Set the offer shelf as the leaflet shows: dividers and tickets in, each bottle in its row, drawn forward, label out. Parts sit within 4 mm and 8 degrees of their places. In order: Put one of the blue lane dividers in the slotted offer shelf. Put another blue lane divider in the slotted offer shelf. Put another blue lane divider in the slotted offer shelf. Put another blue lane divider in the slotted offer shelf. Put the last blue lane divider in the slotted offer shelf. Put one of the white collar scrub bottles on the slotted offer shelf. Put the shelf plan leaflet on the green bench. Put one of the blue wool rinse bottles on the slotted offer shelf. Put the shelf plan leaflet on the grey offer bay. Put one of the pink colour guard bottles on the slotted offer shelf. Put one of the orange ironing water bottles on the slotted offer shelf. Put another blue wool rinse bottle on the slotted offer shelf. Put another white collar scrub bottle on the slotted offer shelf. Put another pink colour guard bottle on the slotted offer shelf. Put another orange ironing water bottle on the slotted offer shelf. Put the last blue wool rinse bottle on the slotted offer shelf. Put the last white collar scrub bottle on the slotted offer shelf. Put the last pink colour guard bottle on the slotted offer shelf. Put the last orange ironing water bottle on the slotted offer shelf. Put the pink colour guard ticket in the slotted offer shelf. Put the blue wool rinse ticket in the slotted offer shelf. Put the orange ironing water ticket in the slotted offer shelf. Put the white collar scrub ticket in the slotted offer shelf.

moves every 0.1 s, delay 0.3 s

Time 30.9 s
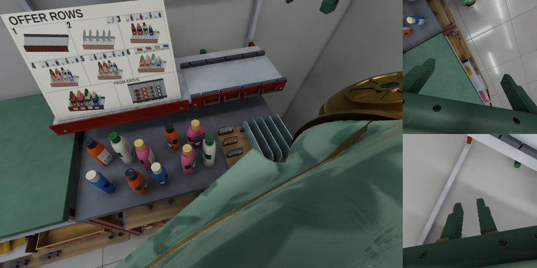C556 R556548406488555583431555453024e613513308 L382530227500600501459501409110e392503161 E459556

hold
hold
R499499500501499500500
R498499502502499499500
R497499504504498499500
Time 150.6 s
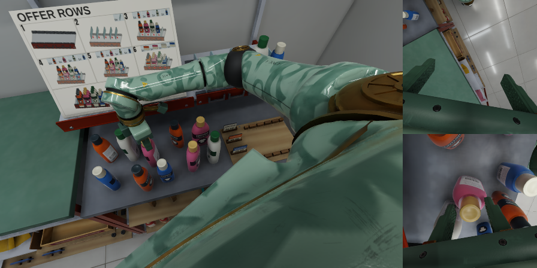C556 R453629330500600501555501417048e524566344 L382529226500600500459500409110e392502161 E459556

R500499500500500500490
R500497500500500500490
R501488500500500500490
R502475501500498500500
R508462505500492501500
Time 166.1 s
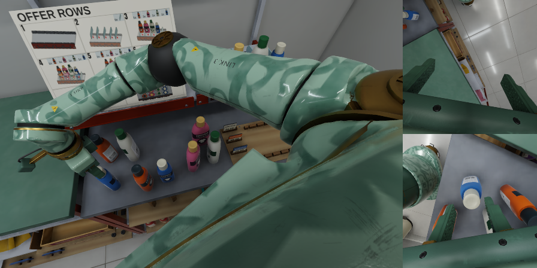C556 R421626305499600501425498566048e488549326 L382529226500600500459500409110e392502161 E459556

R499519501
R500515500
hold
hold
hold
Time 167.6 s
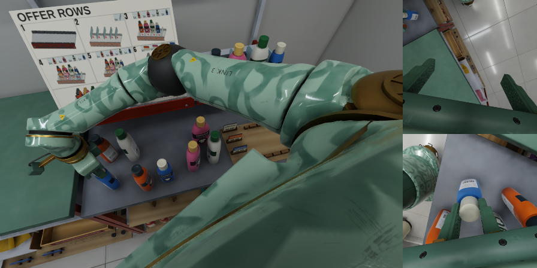C556 R421631305499600502425498566030e488553324 L382529226500600500459500409110e393502161 E459556

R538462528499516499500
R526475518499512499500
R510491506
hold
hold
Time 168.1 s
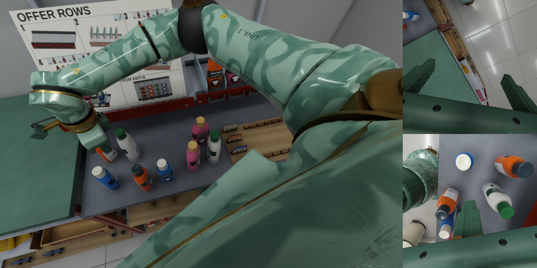C556 R435611316498600501441498580000e502539340 L382529226500600500459500409110e392502161 E459556

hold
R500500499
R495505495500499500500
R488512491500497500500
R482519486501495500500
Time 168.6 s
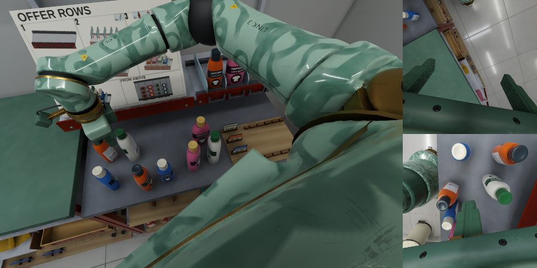C556 R437609318499600500444499583000e505538342 L382529226500600500459500409110e393502161 E459556

R477524482501494500540
R476525481501494501540
R478523482501495501540
R483518486500496501511
R487513490500497501500
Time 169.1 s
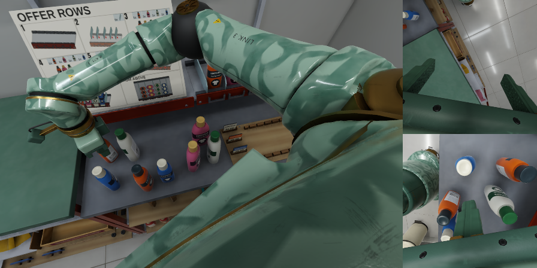C556 R428618311500600501438499578021e493545333 L382529226500600500459500409110e392502161 E459556

R493506495
hold
hold
R501500500500500500500
R500501500
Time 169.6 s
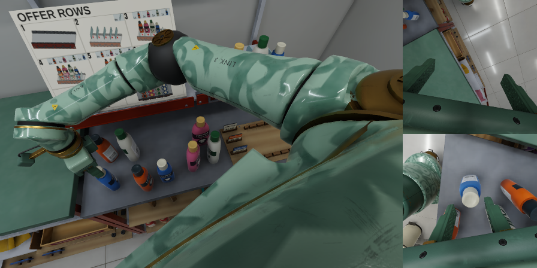C556 R421625305499600502434498575047e488549326 L382529226500600500459500409110e393502161 E459556

R499508500
R498516500
R499519500
R500518500
R500511500
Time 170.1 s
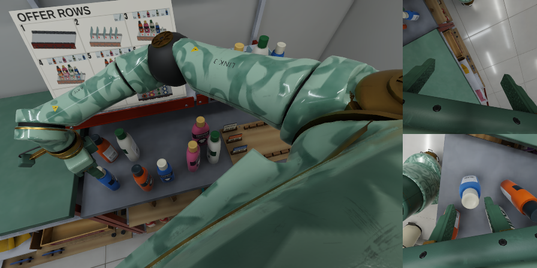C556 R421628305499600502434498575047e487551325 L382529226500600500459500409110e392502161 E459556

hold
hold
hold
R501499501500500500460
R501500500500500500460
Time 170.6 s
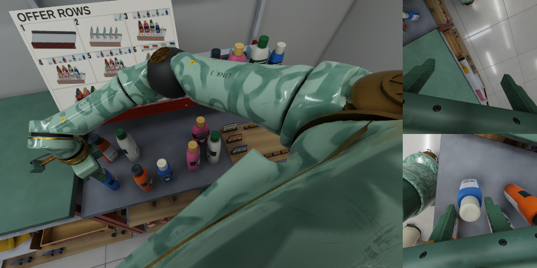C556 R421634305499600502434498575047e487554323 L382529226500600500459500409110e392502161 E459556

R500500500500500500460
R500500499500500500490
R501494500500500500490
R501484500500500500490
R506473504500502500500
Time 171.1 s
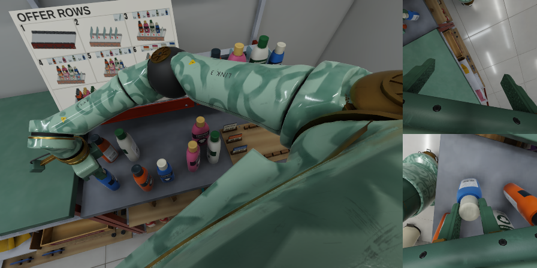C556 R421634306499600502434498575029e487554323 L382529226500600500459500409110e392502161 E459556

R516465510500506500500
R526461518499510500500
R534460524499513499500
R538461528499516499500
R540460531499517499500
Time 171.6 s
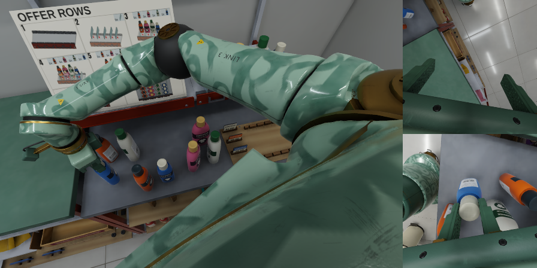C556 R425622309499600502438498579029e490547329 L382529226500600500459500409110e393502161 E459556

R539460531500517499500e544480525
R538461532501517500500e543481520
R537461533501517500500
R537462533500517500500
R538462534501518500500
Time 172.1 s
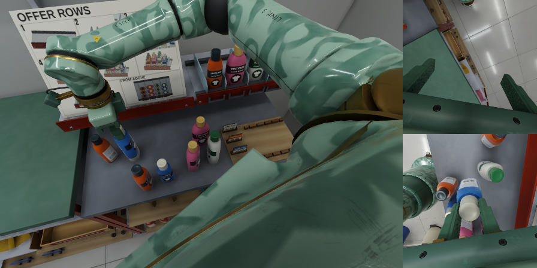C556 R445600324499600501464498593029e512534346 L382529226500600500459500409110e392502161 E459556

R538463535501518500500
R537463535501518500500
R537462535502517501500
R536462535502517501500
R536461534502517501500
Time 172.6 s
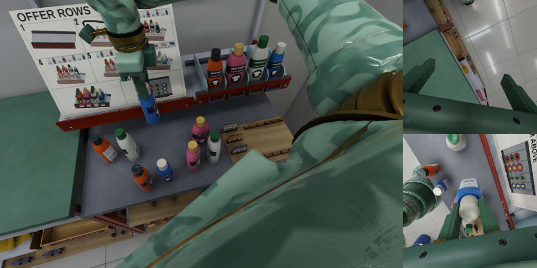C556 R466580343498600503496497600029e536523352 L382529226500600500459500409110e392502161 E459556

R536462534502517502500
R538463535502518502500
R539467537502518502500
R541470539503518502500
R543477540503517502500
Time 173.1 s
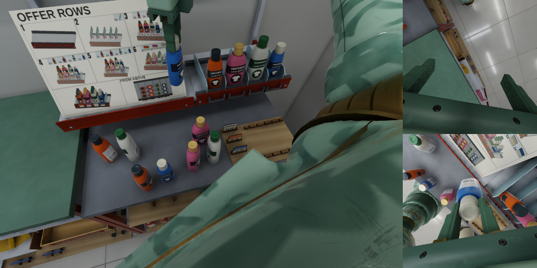C556 R487558363496600508531494595029e561514349 L382529226500600500459500409110e392502161 E459556

R544484541503517502500
R546492542502518502500
R548500541501518502500
R550508538500518501500
R550515535499517500500
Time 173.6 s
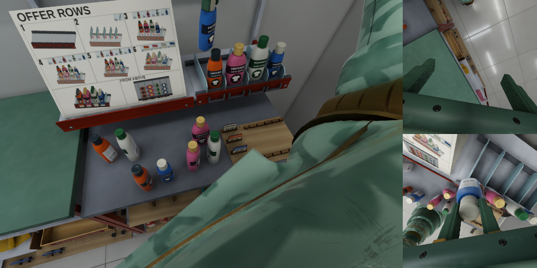C556 R508547383495599513558492581029e573514345 L382529226500600500459500409110e392502161 E459556

R551520531497516500500
R553523527496516499500
R555524523496516499500
R555523518496515499500
R553524513495514498500
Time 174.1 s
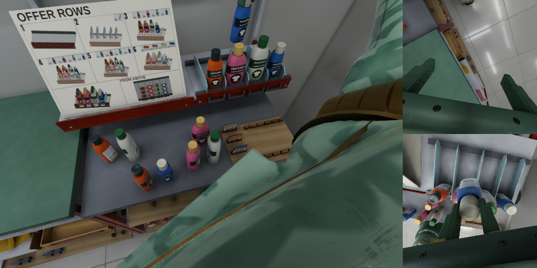C556 R538556403497599510582497557029e583521342 L382529226500600500459500409110e392502161 E459556

R546524509496511498500
R534523506497508498500
R520520503498505499500
R509513501
R503505500
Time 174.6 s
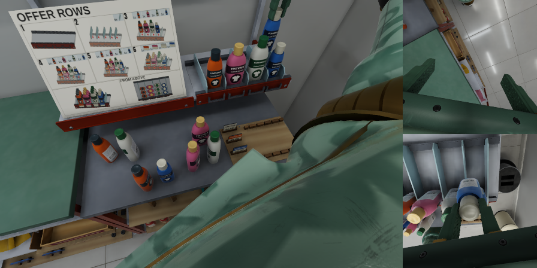C556 R562568409501600503592499539029e586525341 L382529226500600500459500409110e392502161 E459556

hold
hold
hold
R500506497
R500515494
R501523494
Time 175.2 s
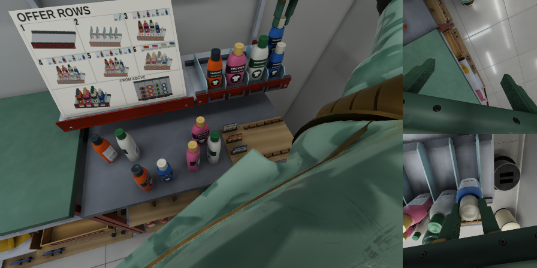C556 R566573410501600501593498536029e587527341 L382529226500600500459500409110e392502161 E459556

R501526497
R500523498
R500517499
R501511499
R501508499
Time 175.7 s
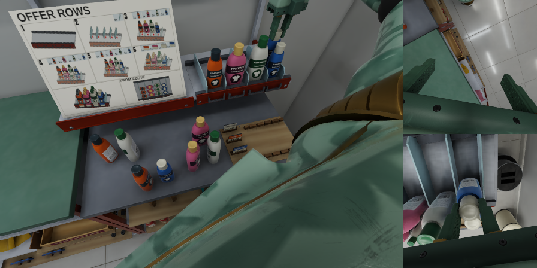C556 R566584408501600501593498536029e590530339 L382529226500600500459500409110e392502161 E459556

R500504499
hold
hold
R500501499499500500513
hold
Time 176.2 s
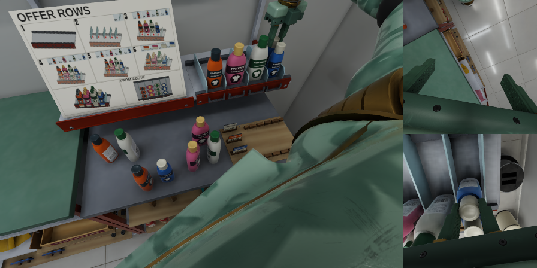C556 R566589408501600502593498536029e590532339 L382529226500600500459500409110e392502161 E459556

R500500500
hold
R501493500
R501481500501500500500
R498473499
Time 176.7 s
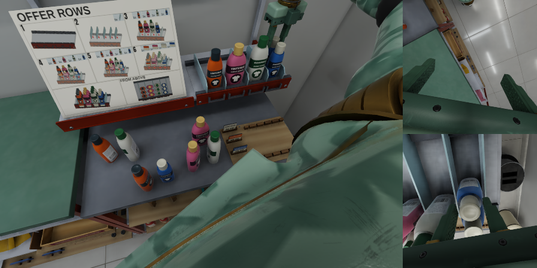C556 R566589408501600501593499536042e590532339 L382529226500600500459500409110e392502161 E459556

R495470497500502500500
R486472492500506500500
R473477484500510500500e500492498
R462484477499514500506
R454491471499517501500
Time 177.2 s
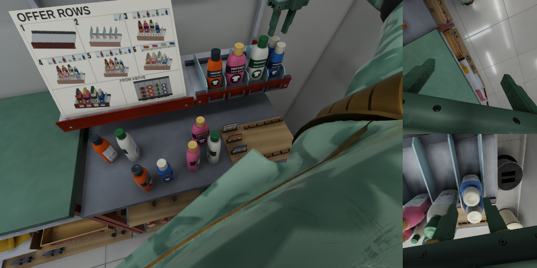C556 R563576406501600502595499532042e590529339 L382529226500600500459500409110e392502161 E459556

R449499467499519501500
R449504465499520500500
R449507465499520500500
R448509465499520501500
R448511466499520501500
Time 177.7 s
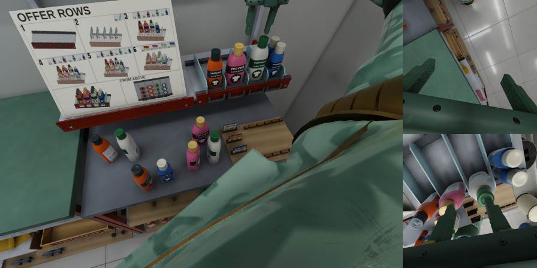C556 R541572393501600502600499504048e590528339 L382529226500600500459500409110e392502161 E459556

R447513467499520501500e475496513
R448516469499521501500
R448518470499521501500
R447521472499521501500
R447522474499521501500
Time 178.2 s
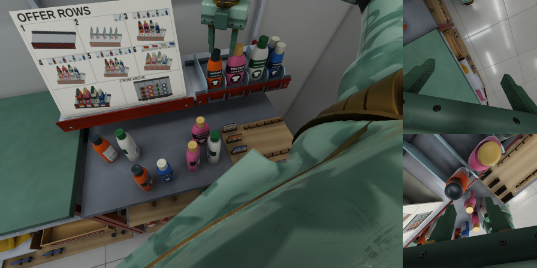C556 R510579374501600502593500463048e577527346 L381529226500600500460500409110e392502161 E459556

R447524473499521501500
R447523473500521501500
R447523474500522501500
R447523474499521501500
R448524474499521501500
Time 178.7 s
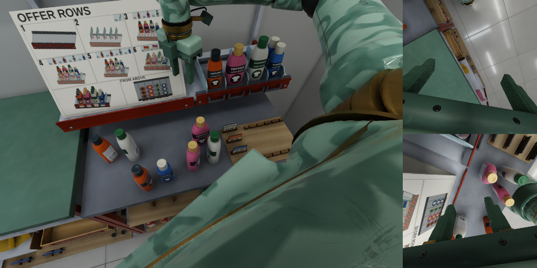C556 R481591359501600501571500430048e553532353 L382529226500600500459500409110e392502161 E459556

R447525474500521501500
R448525474500521501500
R447525473500521501500e447518483
R451524476500519501500
R458524479500516501500
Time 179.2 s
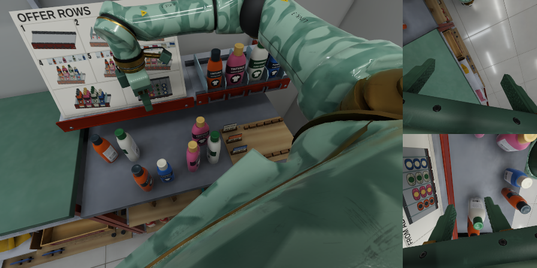C556 R452603345500600501538500408048e524542350 L382529226500600500459500409110e392502161 E459556

R470524484500512501500
R483522491500507501500
R493515496
hold
R500502500
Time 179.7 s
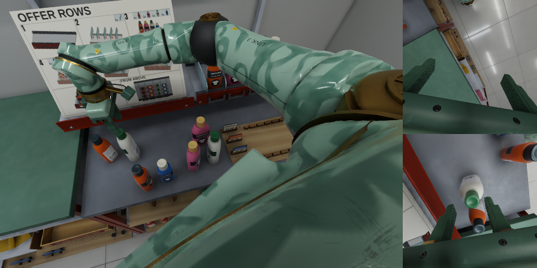C556 R434615336500600501514500401048e506549341 L382529226500600500459500409110e393502161 E459556

hold
hold
R500508500
R500517500
R500521499
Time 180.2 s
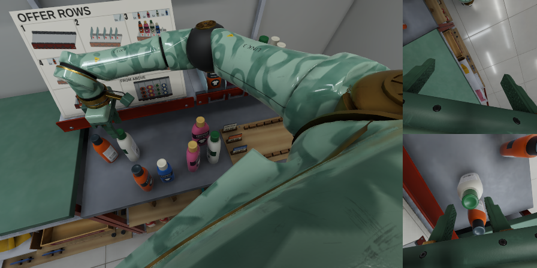C556 R432618336500600501513501401048e504551340 L381529226500600500459500409110e392502161 E459556

R500519500
R500512500
hold
hold
hold
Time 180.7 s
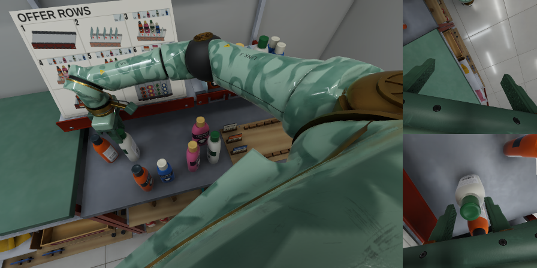C556 R432627336500600501513501401048e504557338 L382529226500600500459500409110e392502161 E459556

R501499500500500500460
R501499500500500500460
R500499499500500500460
hold
R500494500
R501484501
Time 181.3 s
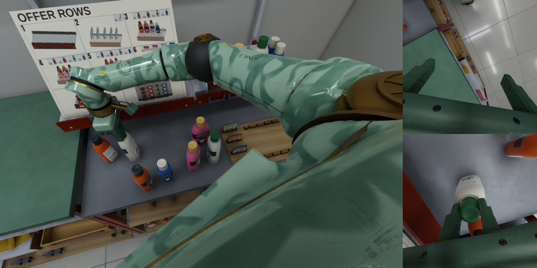C556 R432627336500600501513501401029e504557338 L381529226500600500459500409110e392502161 E459556

R506472503500498500500
R514462506500493500500
R524457510499489500500
R532455513498485500500
R537454515498482500500
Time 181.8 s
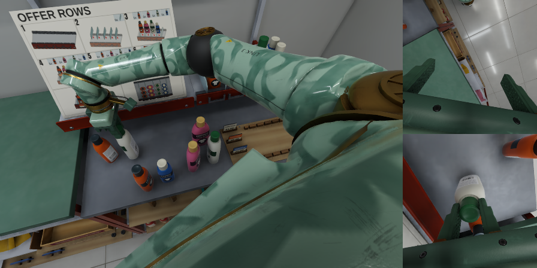C556 R433620336500600501514501401029e505553340 L382529226500600500459500409110e392502161 E459556

R538453515499482500500
R539453516499481500500
R538454517499481500500
R538455520499481501500
R538458523499481501500
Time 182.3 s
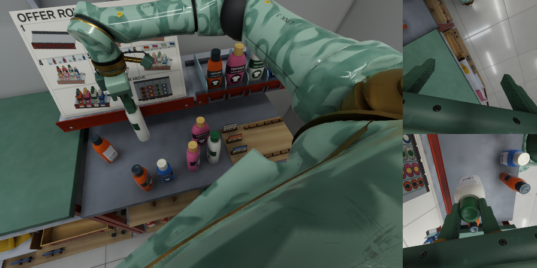C556 R450596343499600499541499409029e523537350 L381529226500600500459500409110e392502161 E459556

R539460526500480501500
R539461528501480502500
R539462531502480502500
R538464533503481502500
R537467537503481503500
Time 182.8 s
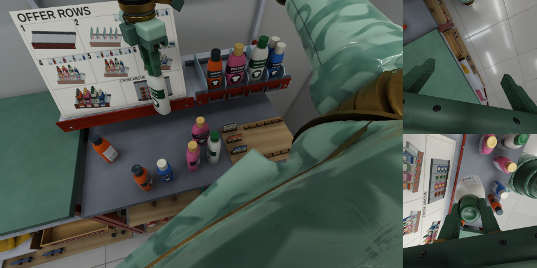C556 R471574355499600497571499429029e544523352 L381529226500600500459500409110e392502161 E459556

R535470542504481503500
R534476545505481503500
R534483548506482503500
R537490546506483502500
R543498541505483500500
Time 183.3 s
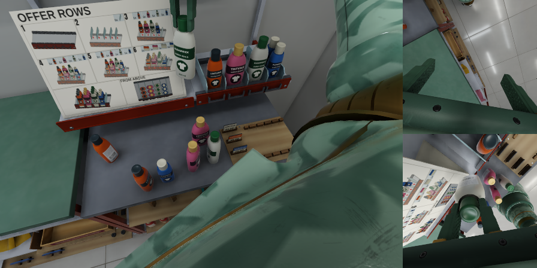C556 R493554377494600502593506463029e563514348 L381529226500600500459500409110e392502161 E459556

R550506533503483498500
R554511525501484496500
R557514520499485495500
R559514517499486495500
R555514515498487496500
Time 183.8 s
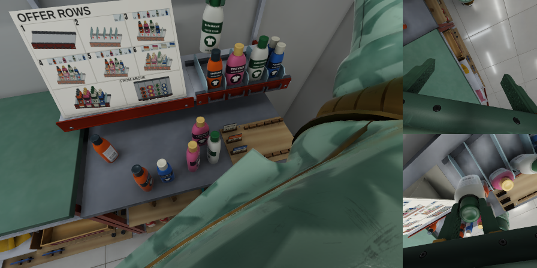C556 R516553398493600506600507495029e572516346 L381529226500600500459500409110e392502161 E459556

R547515512498489496500
R534516509499492497500
R519516505500496498500
R508513502500498499500
R503505500
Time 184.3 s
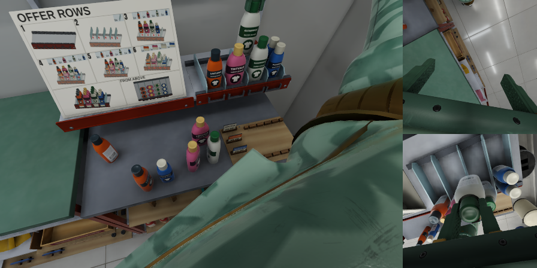C556 R544561406500600502598499519029e580520343 L381529226500600500459500409110e392502161 E459556

hold
hold
hold
R500507498499500500500
R501515496
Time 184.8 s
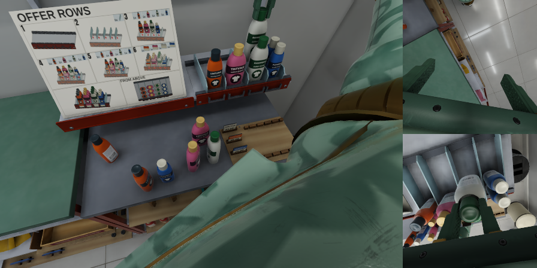C556 R547566407501600502598498521029e581521343 L381529226500600500459500409110e392502161 E459556

R502523496
R501526497500500501500
R501522498
R500515498
R500511499
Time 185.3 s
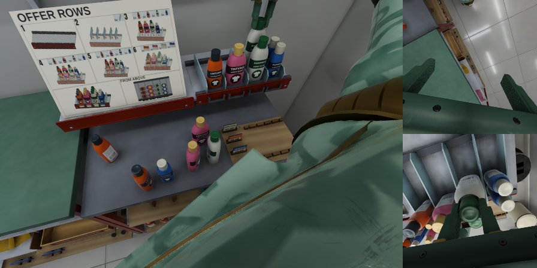C556 R548574406501600501598499522029e583524343 L381529226500600500459500409110e392502161 E459556

R500507499
R500503499
hold
hold
hold
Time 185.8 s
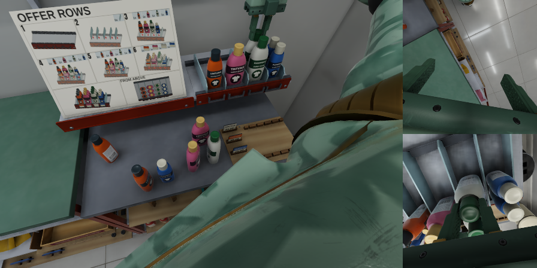C556 R548581405501600501598499522029e584527342 L381529226500600500459500409110e392502161 E459556

R500499500500500500500
hold
hold
hold
R500500500500500500513
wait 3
R501495499
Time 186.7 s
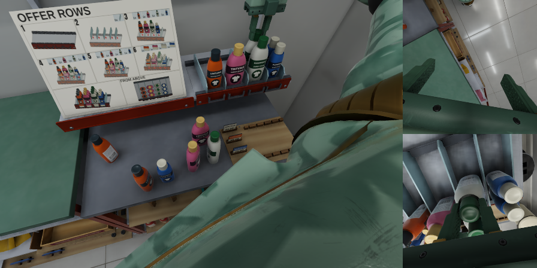C556 R548581405501600501598499522034e584527342 L381529226500600500459500409110e392502161 E459556

R500483499
R499475498
R497474496500499500500
R493480489500497500500
R486491478500493500500
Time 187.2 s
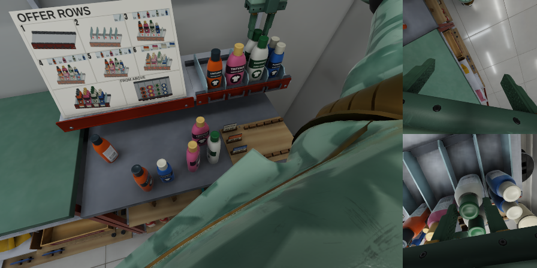C556 R548578405501600501598499522042e584526342 L381529226500600500459500409110e392502161 E459556

R480502467500490500506
R474510456499486500500
R470517449499484499500
R469524449499483500500
R469528450499482501500
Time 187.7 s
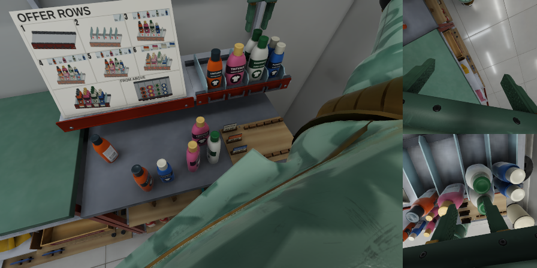C556 R542571396501600502595499531048e588526340 L381529226500600500459500409110e392502161 E459556

R468531452499481501500
R468533453499481501500
R467534452499481501500e486500508
R468533453500482501500e479497511
R468533452500482501500
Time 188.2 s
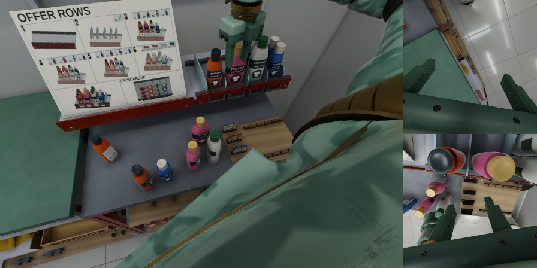C556 R523586367501600502578498563048e589530340 L381529226500600500459500409110e392502161 E459556

R468533453499482501500
R468533454499482501500
R469534455499482501500
R472532459499485501500
R478528467499488501500
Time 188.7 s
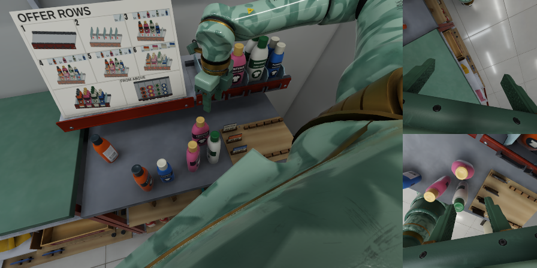C556 R505604342500600502552498585048e572531348 L381529226500600500459500409110e392502161 E459556

R487524478500492501500
R494518490
R498510496
hold
hold
